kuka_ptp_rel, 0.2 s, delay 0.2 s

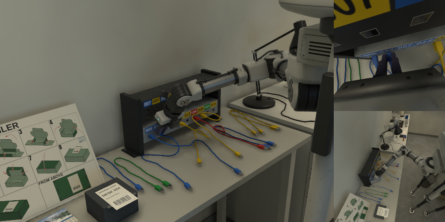R joints 49 87 -105 110 48 -64 74, 819 44 848, 56 0 -83, 0 -100 0, 13. Torso joints 663. Camera -183 848 1457, 71 -60 -38, -65 -76 -3

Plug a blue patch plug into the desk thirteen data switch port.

PTP_REL {A1 -0.08, A2 -0.04, A3 -0.04, A4 -0.15, A5 0.02, A6 0.04, A7 -0.05}
GRIP(28.3)
